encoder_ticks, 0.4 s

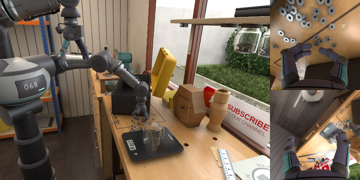R joints 143 -11 56 41 155 106 135, 325 23 357, 0 0 -100, 0 100 0, 83, tips 0 -50 96, 8 49 97, -8 49 97. L joints 104 14 -9 53 7 -51 -15, 428 308 12, 0 0 -100, -100 -8 0, 13, tips 0 13 84, 8 -12 85, -8 -12 85. Torso joints 390. Camera 722 -346 462, -42 83 -37, 89 46 3
3672,1918,2680,2518,3810,3252,3585,83,0,-50,96,8,49,97,-8,49,97,3231,2209,1948,2649,2125,1467,1872,13,0,13,84,8,-12,85,-8,-12,85,390

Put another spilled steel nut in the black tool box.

3672,1917,2680,2518,3810,3253,3585,83,0,-50,96,8,49,97,-8,49,97,3215,2207,1942,2647,2141,1479,1920,13,0,13,84,8,-11,85,-8,-12,85,390
